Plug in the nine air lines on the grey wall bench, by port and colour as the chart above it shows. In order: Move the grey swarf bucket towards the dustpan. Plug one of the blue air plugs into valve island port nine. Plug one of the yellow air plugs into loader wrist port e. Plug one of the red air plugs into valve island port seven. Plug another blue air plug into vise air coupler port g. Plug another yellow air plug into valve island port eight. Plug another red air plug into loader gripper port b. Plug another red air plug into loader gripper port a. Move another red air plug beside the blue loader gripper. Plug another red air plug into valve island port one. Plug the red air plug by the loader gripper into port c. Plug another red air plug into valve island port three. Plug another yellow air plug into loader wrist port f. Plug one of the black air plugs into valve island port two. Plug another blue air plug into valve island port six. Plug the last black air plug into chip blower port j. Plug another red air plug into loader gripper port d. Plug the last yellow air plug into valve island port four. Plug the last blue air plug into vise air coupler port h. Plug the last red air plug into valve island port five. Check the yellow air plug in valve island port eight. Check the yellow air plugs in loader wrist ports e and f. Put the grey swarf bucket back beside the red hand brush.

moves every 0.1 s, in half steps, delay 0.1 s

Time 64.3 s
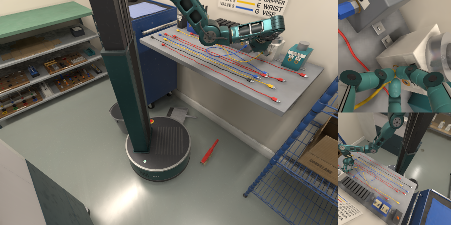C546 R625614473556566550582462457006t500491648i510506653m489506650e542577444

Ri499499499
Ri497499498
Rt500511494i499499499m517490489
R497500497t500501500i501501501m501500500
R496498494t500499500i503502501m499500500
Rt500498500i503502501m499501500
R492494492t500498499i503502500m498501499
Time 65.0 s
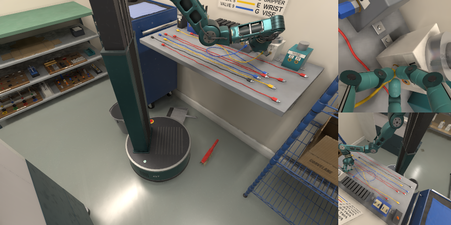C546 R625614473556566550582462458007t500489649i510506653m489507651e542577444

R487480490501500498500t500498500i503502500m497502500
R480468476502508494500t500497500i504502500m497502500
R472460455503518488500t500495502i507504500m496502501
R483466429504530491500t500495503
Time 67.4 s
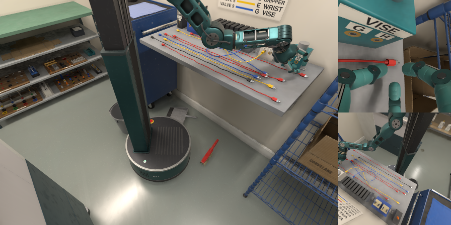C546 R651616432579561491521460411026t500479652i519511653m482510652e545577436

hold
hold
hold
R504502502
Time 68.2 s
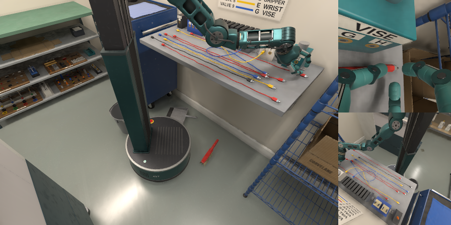C546 R657618432579561491520460411026t500479652i519511653m482510652e549575436

R524526500
R507522499
R499514502
R496506498500498500500
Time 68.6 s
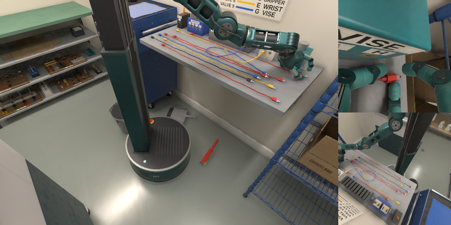C546 R661623432579560491520460411025t500479652i519511653m482510652e556567435

R487502490500492500500
R477502477502486501500t500499501
R470502469502482501500
R469502467500482500500t500498501
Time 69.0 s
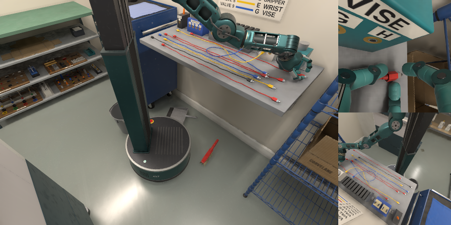C546 R658623429580560497526461412025t500480652i519511653m482510652e554568433

R469502467500482500500
R470502469499482502500
R478502475499484502500
R487502486500486500500
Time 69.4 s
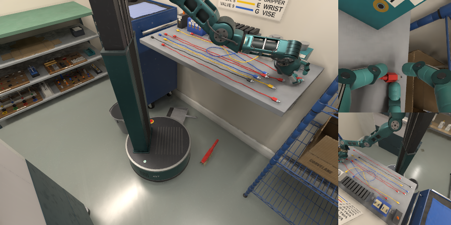C546 R652623423579560507537460416026t500479652i519511653m482510652e552569427

R503500499500492500500t500498501
R514496513
R513482514499504502500
R502470510499510502500
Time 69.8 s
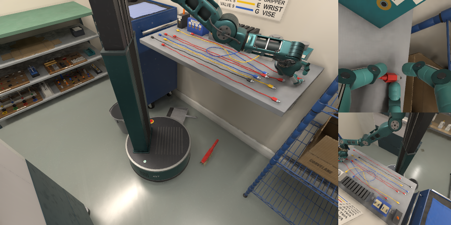C546 R652623423579560511541461418026t500478653i519511653m482510652e554566425

R490472509498522499500t500501499
R480484511498536499500
R474490515500546500500
R476490516501550498500
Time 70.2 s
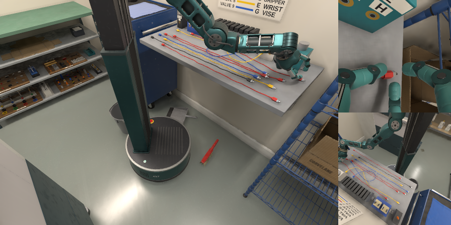C546 R650618425579561495525460412026t500479652i519511653m482510652e547575431

R477490514501550498500
R477492512501548498500
R483494510500538500500
R488496508500528500500
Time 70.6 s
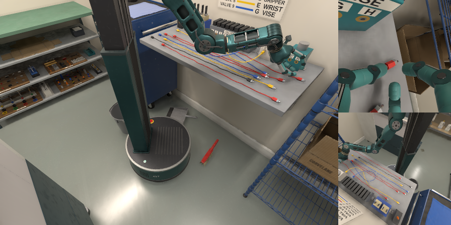C546 R645616427573561469494461408026t500479652i519511653m482510652e538584439

R493496501500516500500
hold
hold
R501502503
R504502502
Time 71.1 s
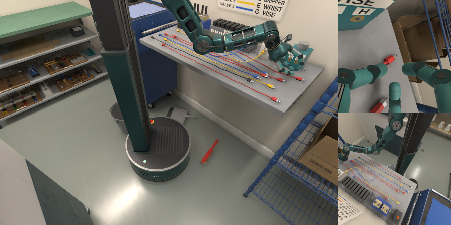C546 R644615427570561462485461409026t500479652i519511653m482510652e537586442

R519512495500506500500
R538522488500514500500
R548532486500516500500
R542534488500514500500
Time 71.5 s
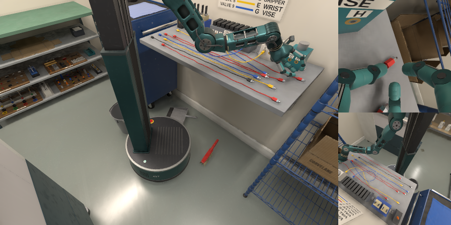C546 R649619426567561458480460410026t500479652i519511653m482510652e542582443

R526534491500508500500
R508528497
R498518499
Rt500498501
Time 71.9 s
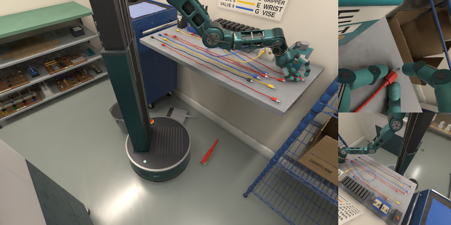C546 R654623424565560454475460412024t500480651i519511653m483510652e546579443

Rm498501501
Rt500497502
Rt500500502i497498500m501500501
Rt500502501i495497499m503498500
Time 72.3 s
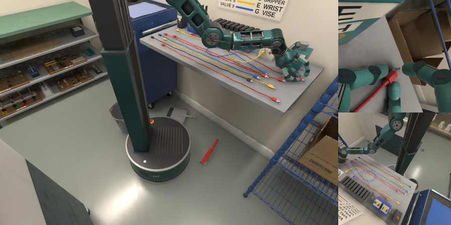C546 R653623424566560454475460412024t500481651i519511653m483510652e546579443

Rt500503501m503498501
Rt500504501i495497500m503498501
R497512497501502503500t500498501i496498500m498501501
Ri496498500m498501500
